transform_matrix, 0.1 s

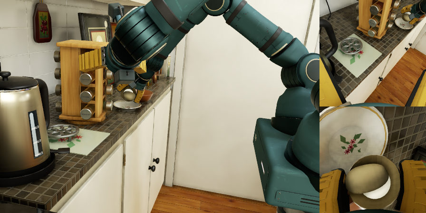R 694 -323 64, 56 -23 -80, 83 19 53, 60. L 557 207 267, 55 -72 -42, -80 -59 -3, 87. Camera 314 805 372, 20 -94 -29, -97 -23 7
right matrix: -0.026 0.828 0.561 0.694 0.955 0.186 -0.231 -0.323 -0.295 0.530 -0.795 0.064; gripper: 0.060
left matrix: 0.226 -0.803 0.551 0.557 -0.356 -0.594 -0.721 0.207 0.907 -0.034 -0.420 0.267; gripper: 0.087

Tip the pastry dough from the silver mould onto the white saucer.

right matrix: -0.140 0.816 0.560 0.699 0.907 0.332 -0.258 -0.321 -0.397 0.472 -0.787 0.061; gripper: 0.055
left matrix: 0.226 -0.803 0.551 0.557 -0.356 -0.594 -0.721 0.207 0.907 -0.033 -0.420 0.267
